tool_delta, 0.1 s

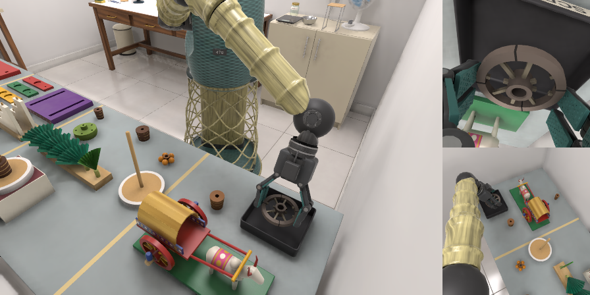R 147 515 390, -26 88 -39, 83 0 -55, 89. Camera 581, 1 64 77, 100 -2 0

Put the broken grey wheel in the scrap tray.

R500499507500500500492
